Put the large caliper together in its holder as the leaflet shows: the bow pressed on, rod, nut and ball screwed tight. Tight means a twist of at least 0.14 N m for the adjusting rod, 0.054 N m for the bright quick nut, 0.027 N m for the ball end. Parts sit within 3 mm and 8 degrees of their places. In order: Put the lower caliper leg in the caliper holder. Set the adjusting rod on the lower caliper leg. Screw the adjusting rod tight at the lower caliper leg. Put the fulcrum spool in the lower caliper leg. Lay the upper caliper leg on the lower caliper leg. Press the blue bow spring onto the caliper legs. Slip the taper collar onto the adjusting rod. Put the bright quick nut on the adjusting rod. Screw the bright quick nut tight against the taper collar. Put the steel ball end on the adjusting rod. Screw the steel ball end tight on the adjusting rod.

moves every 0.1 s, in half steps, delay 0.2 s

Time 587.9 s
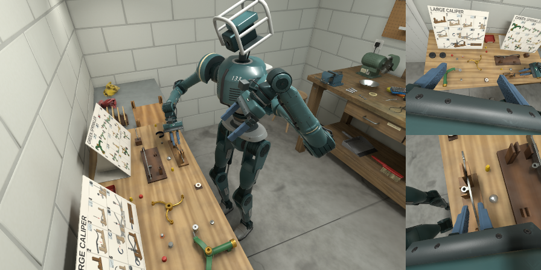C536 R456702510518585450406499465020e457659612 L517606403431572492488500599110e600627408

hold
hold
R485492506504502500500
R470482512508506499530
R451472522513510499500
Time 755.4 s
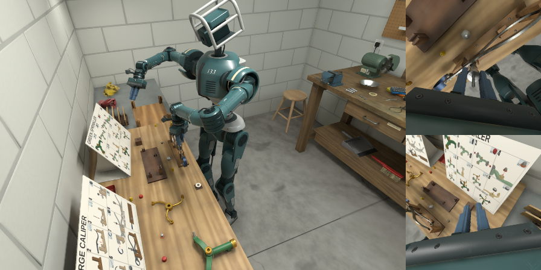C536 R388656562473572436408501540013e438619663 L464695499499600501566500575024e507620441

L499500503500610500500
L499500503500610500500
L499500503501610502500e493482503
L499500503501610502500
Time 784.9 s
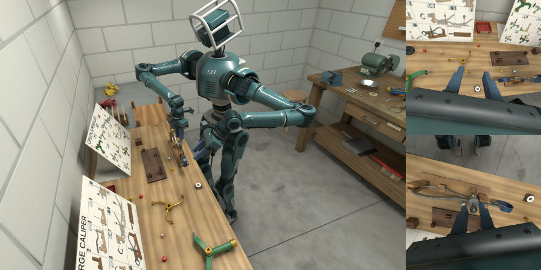C536 R464685500500600500586500449023e415612554 L488656428431572492489500599041e599621448

R500500500500540500500
R500500500500580500500e500494500
R500500500500600500500
R500500500503606501500
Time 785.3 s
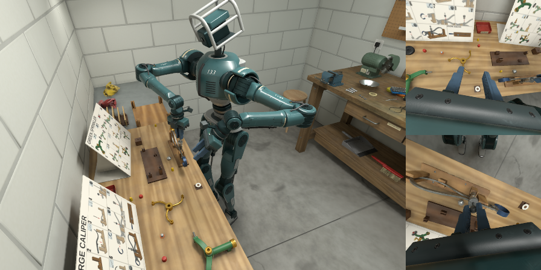C536 R464685500500600500573500432014e415612554 L488656428431572492489500599041e599621448

R500500500502608499500
R500500500500608500500
R500500500500608500500
R500500500501608502500
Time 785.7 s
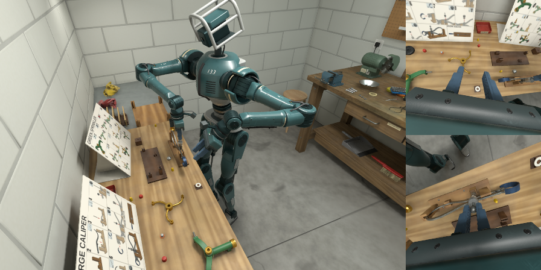C536 R464685499500600500505500400014e415612554 L488656428431572492489500599041e599621448

R500500500500608500500e503496497
R500500500500608500500
R500500500500608500500
R500500500502608499500
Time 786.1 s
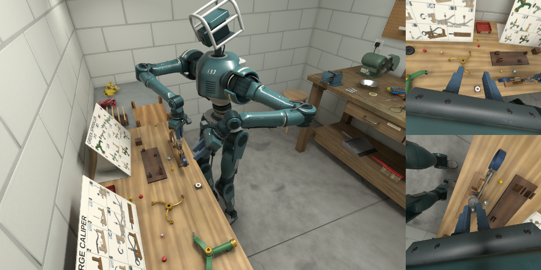C536 R464685500500600500434500425014e415611553 L488656428431572492489500599041e599621448

R500500500500608500500
R500500500500608500500e503496497
R502500499500608500500
R500500500500608500500
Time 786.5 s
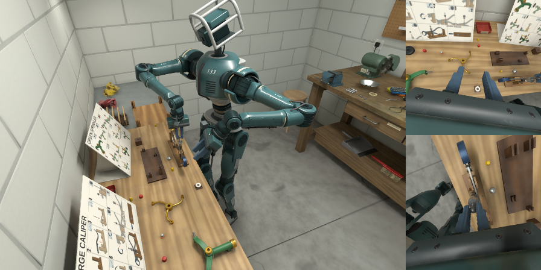C536 R464685500500600500400500493014e415611554 L488656428431572492489500599041e599621448

R500500500500608500500
R500500500502608499500
R500500500502610499500e503496497
R500500500500608500500
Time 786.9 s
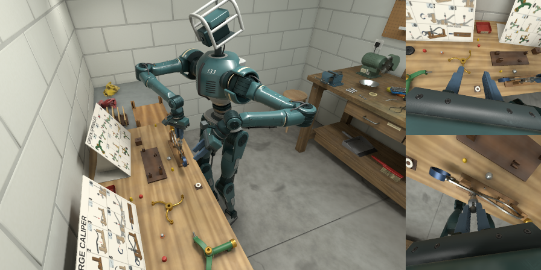C536 R464685500500600500423500564014e415611554 L488656428431572492489500599041e599620448

R500500500501608502500
R500500500501608502500
R500500500500606500500
R500500500500592500500
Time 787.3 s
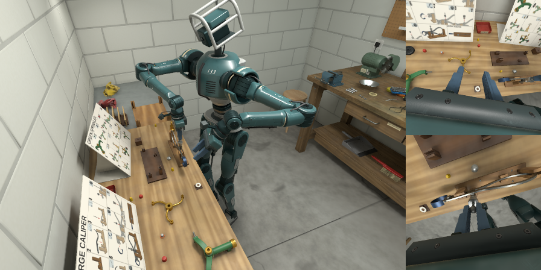C536 R464685499500600500491500600014e416611553 L488656428431572492489500599041e599621448

R500500500500574500500e503494497
R500500500500544500500
hold
hold
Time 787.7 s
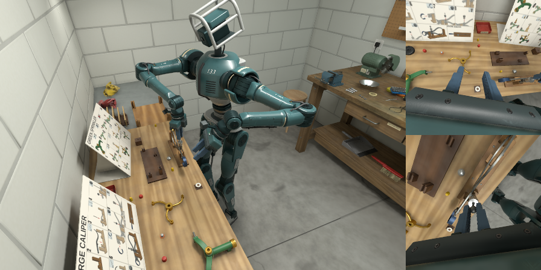C536 R464685499500600500542500591014e416610553 L488656428431572492489500599041e599620448

hold
R500498500500472500515
R500498500500442500510
R500498500500416500500
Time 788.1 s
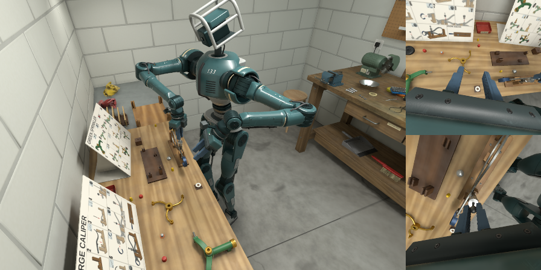C536 R464685500500600500537500593014e416610553 L488656428431572492489500599041e599620448

R500500500500402500500
R500500500500394500500
R500500500500392500500
R500500500500392500500
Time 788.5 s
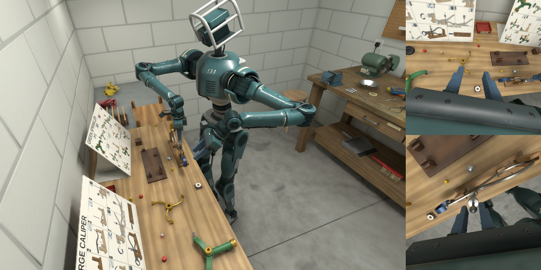C536 R464685500500600500472500596024e415610553 L488656428431572492489500599041e599620448

R500502500500392500500
R500502500500392500500
R500500500500392500500
R500500500500392500500
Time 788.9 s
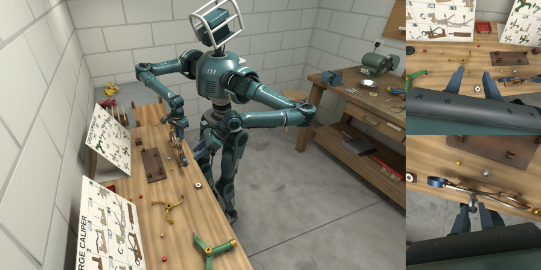C536 R464685499500600500409500541024e415611553 L488656428431572492489500599041e599620448

R500500500499394498500
R500500500499394498500
R500500500500392500500
R501500502500392500500e503496497
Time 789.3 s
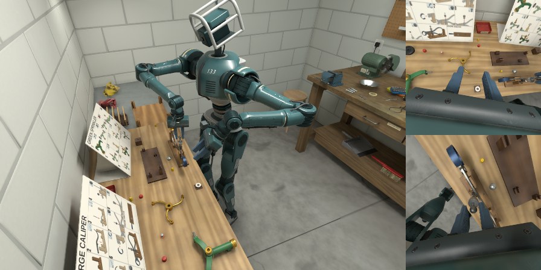C536 R464685499500600500403500475024e415612554 L488656428431572492489500599041e599620448

R500500500500392500500
R500500500500392500500
R500500500500392500500
R500500500500392500500
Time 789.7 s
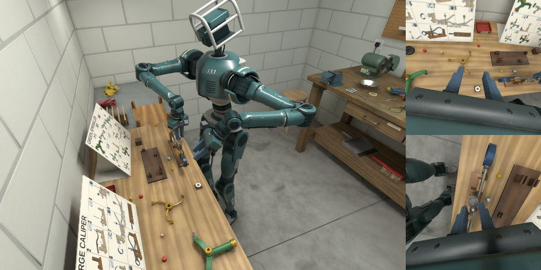C536 R464685500500600500448500415024e415611553 L488656428431572492489500599041e599621448

R500500500500394500500
R500500500500394500500
R500500500500394500500
R500500500500392500500
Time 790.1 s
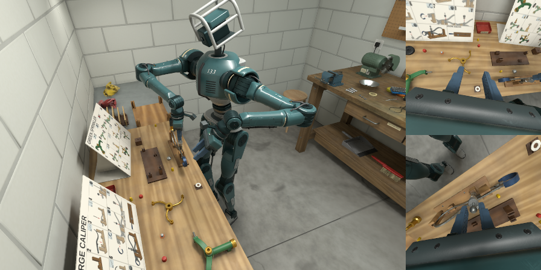C536 R464685500500600500531500405024e415612553 L488656428431572492489500599041e599621448

R500500500500394500500
R500500500500406500500
R500500500500430500484
R500500500500484500500
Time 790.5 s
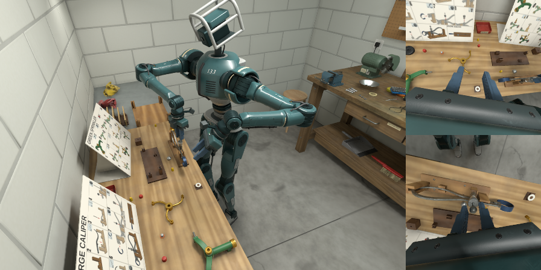C536 R464685500499600500581500442024e415612553 L488656428431572492489500599041e599621448

R500500500502540499500e500496500
R500500500500580500500
R500500500500600500500
R500500500500608500500
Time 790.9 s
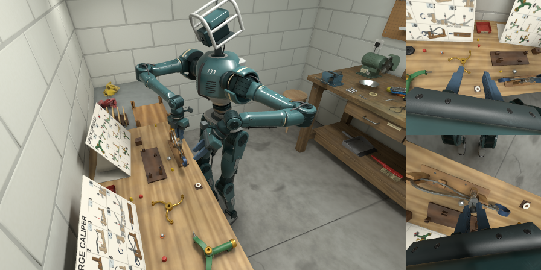C536 R464685500500600500571500430014e415612553 L488656428431572492489500599041e599621448

R500500500500608500500
R500500500500608500500e503494497
R500500500500608500500
R500500500502610499500
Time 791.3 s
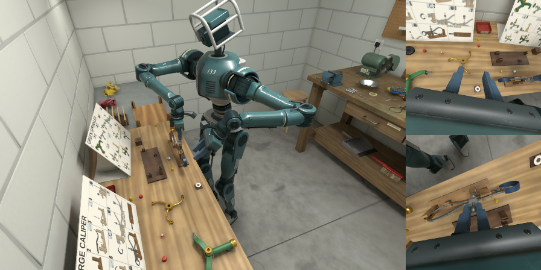C536 R464685499500600500493500400014e415612553 L488656428431572492489500599041e599621448

R500500500502608499500
R500500500500608500500
R501500502500608500500
R501500502500610500500
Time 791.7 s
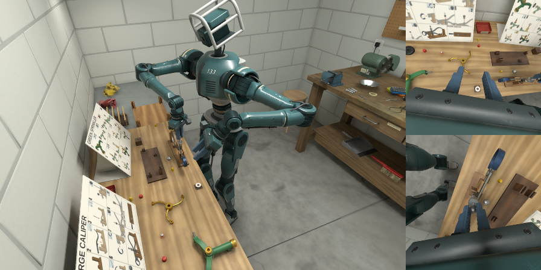C536 R464685499500600500432500426014e415611553 L488656428431572492489500599041e599621448

R500500500502610499500e503496497
R500500500502608499500
R500500500502608499500
R501500502500608500500
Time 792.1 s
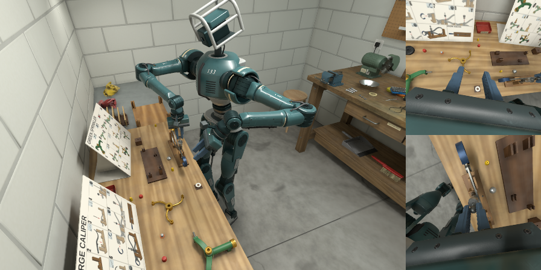C536 R464685499500600500400500495014e415611553 L488656428431572492489500599041e599621448

R500498500500608500500
R500498500500608500500
R500498500502608499500e503496497
R500498500500608500500
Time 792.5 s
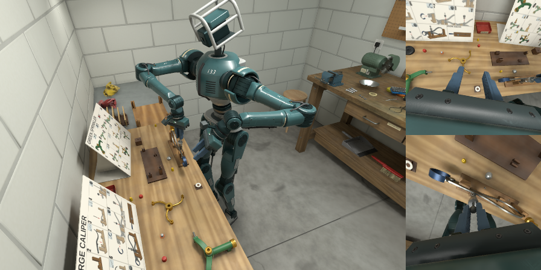C536 R464685499500600500425500566014e415611553 L488656428431572492489500599041e599621448

R500498500500608500500
R500498500500608500500
R500498500502606499500
R500498500500594500500
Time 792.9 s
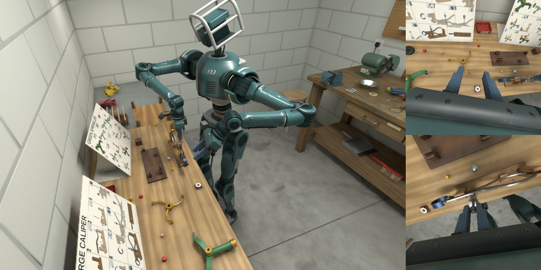C536 R464685500500600500493500600014e415611553 L488656428431572492489500599041e599621448

R502498499500576500500e503494497
R502498499500544500500
R500498500500516500500
hold
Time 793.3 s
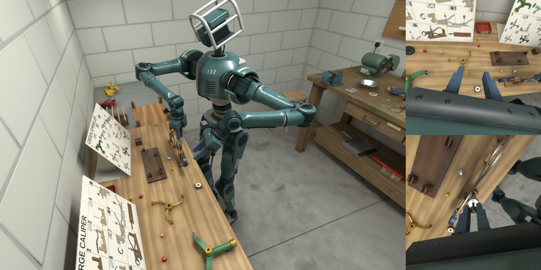C536 R464685499500600500544500590014e416610553 L488656428431572492489500599041e599621448

R500498500500500500500
R500498500500496500514
R500498500500472500510
R500498500500444500500
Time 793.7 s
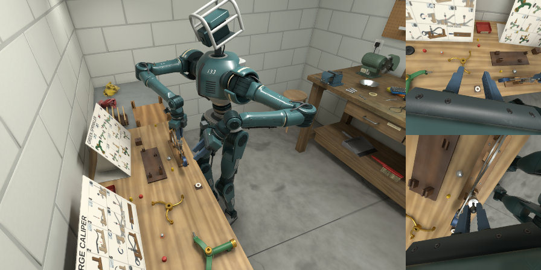C536 R464685499500600500545500589015e416610553 L488656428431572492489500599041e599621448

R500500500500418500500
R500502500500402500500
R500502500500394500500
R500500500500392500500
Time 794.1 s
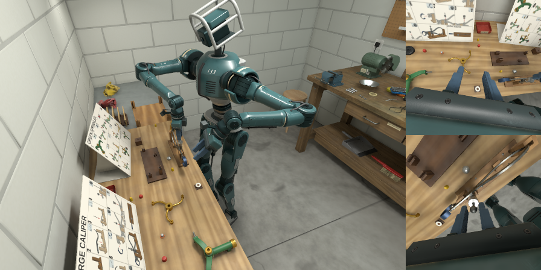C536 R464685499500600500493500600024e415611553 L488656428431572492489500599041e599621448

R500500500500392500500
R501500502500394500500
R501500502500392500500
R500500500499392498500
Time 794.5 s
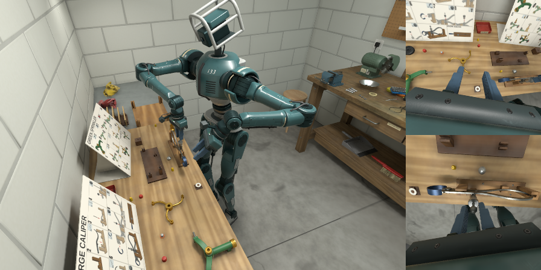C536 R464685499500600500426500567024e415611553 L488656428431572492489500599041e599621448

R500500500499392498500e499496503
R500500500500392500500
R500500500500392500500
R500500500500392500500
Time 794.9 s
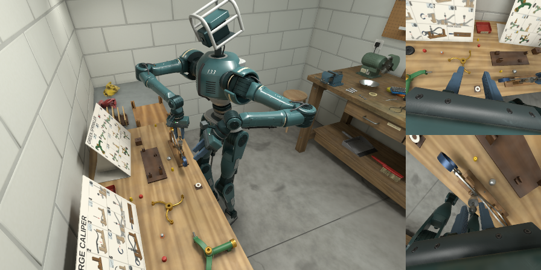C536 R464685500500600500400500496024e415611553 L488656428431572492489500599041e599622448

R498500501500394500500
R500500500500392500500
R500500500500392500500
R500500500499392498500e500496500
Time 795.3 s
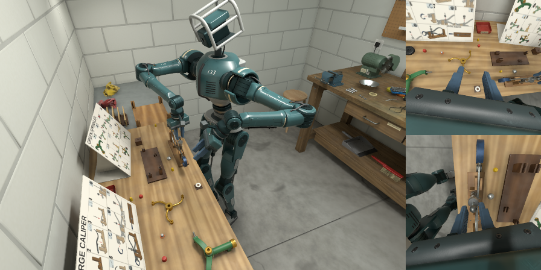C536 R464685500500600500431500428024e415612553 L488656428431572492489500599041e599622448

R500500500499394498500
R500500500500394500500
R500502500500392500500
R500500500500392500500
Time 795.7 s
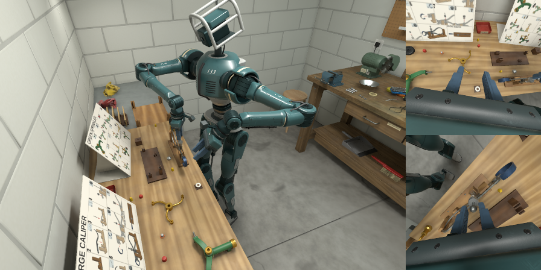C536 R464685500500600500500500400024e415611553 L488656428431572492489500599041e599621448

R500500500500392500500
R500500500500396500500
R500500500500408500500
R500500500500430500484
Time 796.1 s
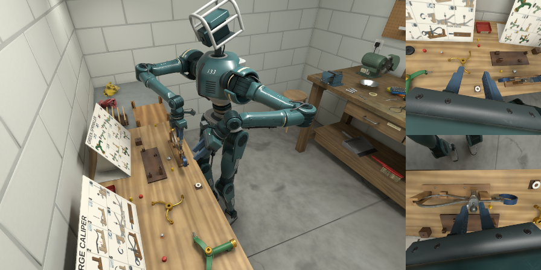C536 R464685500500600500569500428024e415612553 L488656428431572492489500599041e599621448

R500500500500486500500
R500500500500542500500
R500500500500584500500e503494497
R500500500500602500500
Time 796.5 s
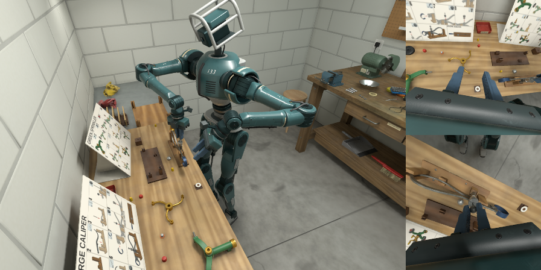C536 R464685500500600500579500439014e415612553 L488656428431572492489500599041e599621448

R500500500500612500500
R500500500500614500500
R500500500500614500500
R500500500500614500500
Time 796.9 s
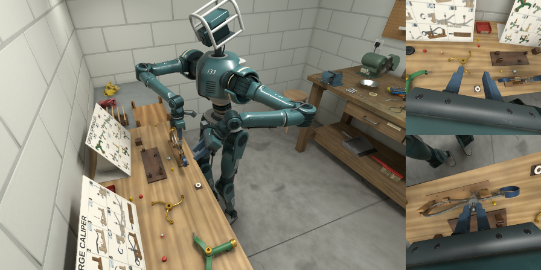C536 R464685500500600500515500401014e415611553 L488656428431572492489500599041e599621448

R500500500500612500500
R500500500500614500500e500496500
R500500500500614500500
R500500500500612500500
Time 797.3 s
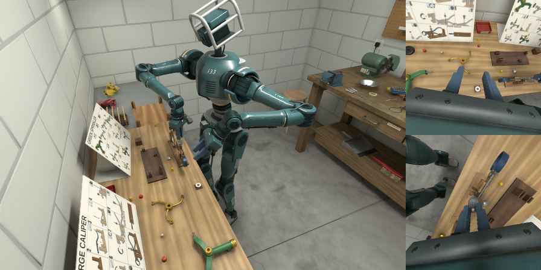C536 R464685499500600500438500421014e415612553 L488656428431572492489500599041e599620448

R500500500500612500500
R500500500500614500500e502492499
R500498500501614502500
R500498500503612501500
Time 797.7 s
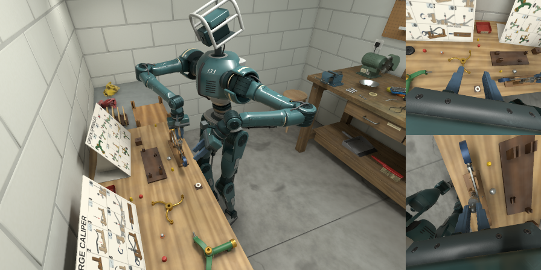C536 R464685499500600500401500490014e415611553 L488656428431572492489500599041e599621448

R500498500500612500500
R500498500500614500500
R500498500500614500500
R500498500500612500500
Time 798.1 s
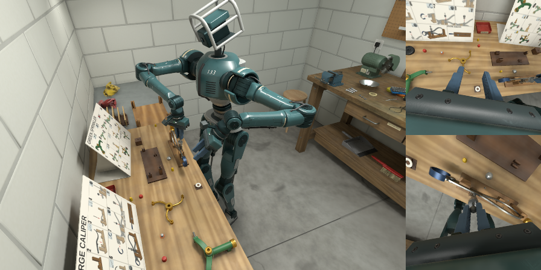C536 R464685500500600500424500565014e415611553 L488656428431572492489500599041e599621448

R500498500500596500500
R500498500500580500500
R500498500502562499500
R500498500502550499500
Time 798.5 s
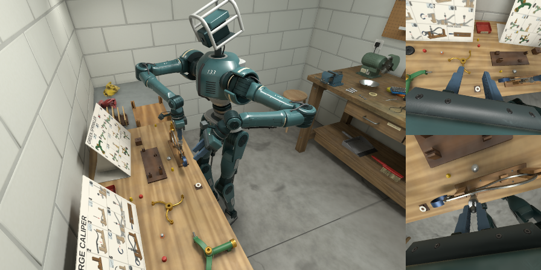C536 R464685500500600500483500599014e415611553 L488656428431572492489500599041e599621448

R500498500501544502500
R500498500501542502500
R500498500500542500500
R500500500500542500500
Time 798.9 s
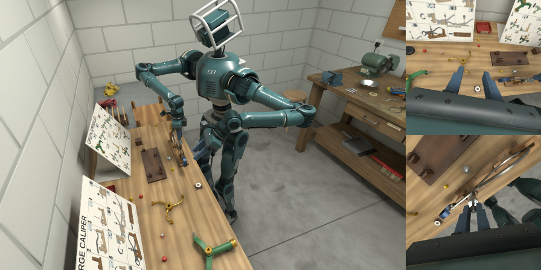C536 R464685500500600500516500599014e416611553 L488656428431572492489500599041e599621448

R500500500500542500500
R500500500500538500500
R500500500500526500500
hold
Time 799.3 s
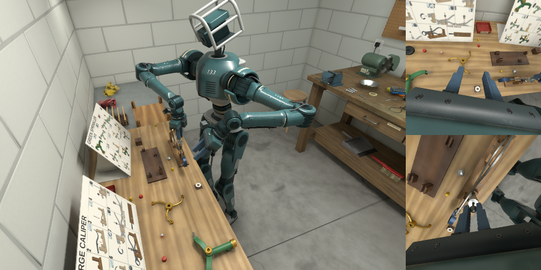C536 R464685499500600500543500590014e415611553 L488656428431572492489500599041e599621448

hold
hold
R500500500500500500516
hold
hold
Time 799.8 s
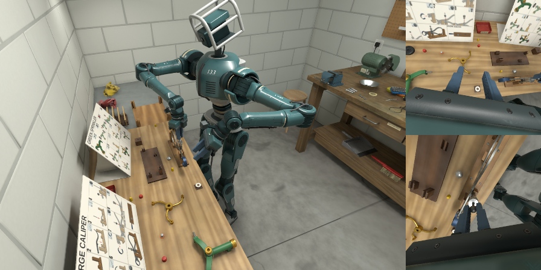C536 R464685499500600500548500588014e415611553 L488656428431572492489500599041e599621448

hold
R500492500
R500480500
R500466500e500472504
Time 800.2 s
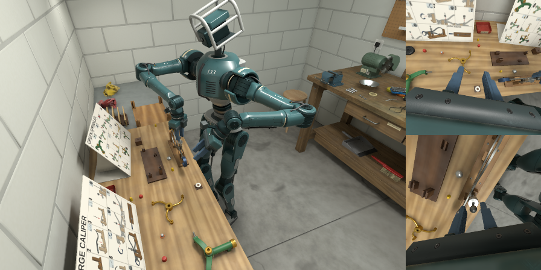C536 R464685499500600500548500588030e415611553 L488656428431572492489500599041e599621448

R500456500e500472504
R500456500e501472504
R501466502e500482504
R500480500
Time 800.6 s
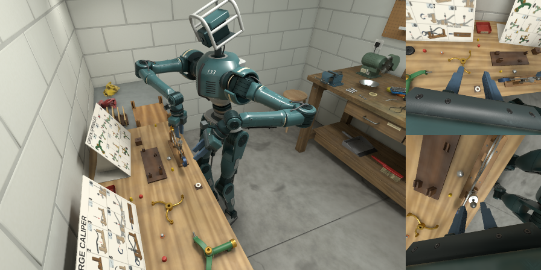C536 R464678499500600500548500588030e415605554 L488656428431572492489500599041e599621448

hold
hold
hold
R498480501498496501500
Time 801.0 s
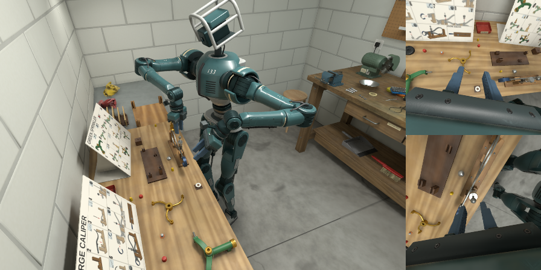C536 R464674499500600500548500588030e415604555 L488656428431572492489500599041e599621448

R494460502494488502540
R483446505488468507500
R472442507483448511500
R461446509478428520500
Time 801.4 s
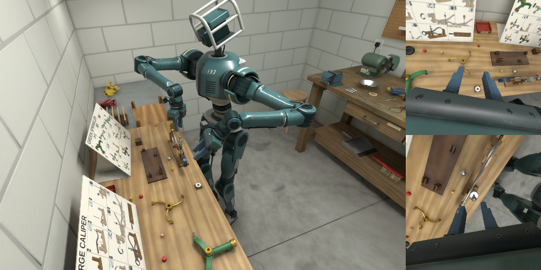C536 R462667500498600496538505592041e414600558 L488656428431572492489500599041e599621448

R455454511472414528500
R451464513472406537500
R449472514475404544500
R449480514479408549500e483484576
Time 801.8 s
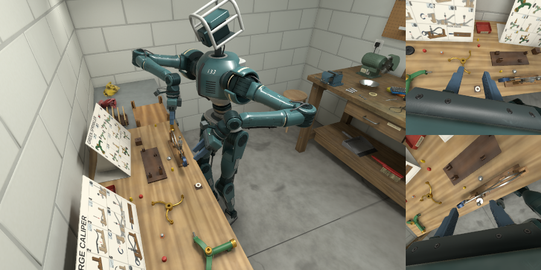C536 R454657502488596473479524595070e409595571 L488656428431572492489500599041e599621448

R449486514481412555500e485488577
R458492513485426553500e488494567
R466496511489440548500
R475500508492458535500
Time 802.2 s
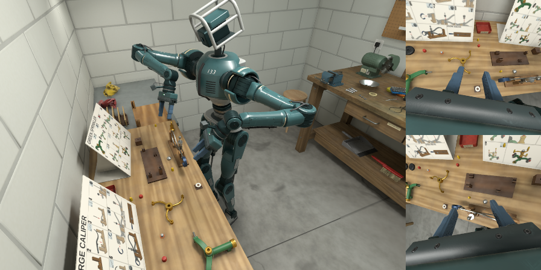C536 R444654505478584450421515559070e406593586 L488656428431572492489500599041e599621448

R483502505494472524500
R491502504498486512500
R496500501500496504500
R500500500
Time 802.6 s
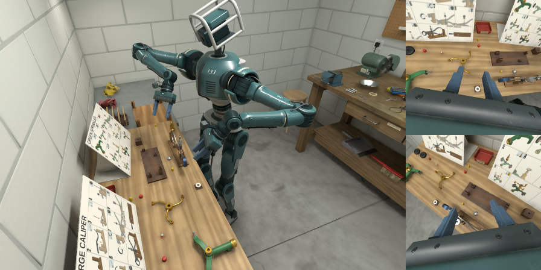C536 R440654506475577441408500539070e405594593 L488656428431572492489500599041e599621448

hold
hold
hold
hold
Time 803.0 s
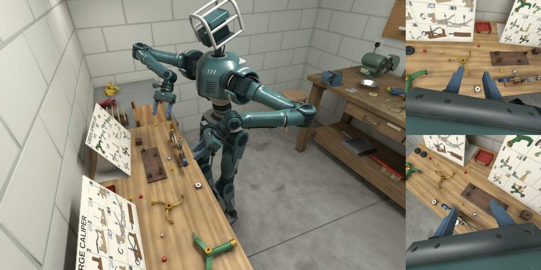C536 R440654506475577441408500540070e405594593 L488656428431572492489500599041e599621448

hold
hold
hold
hold
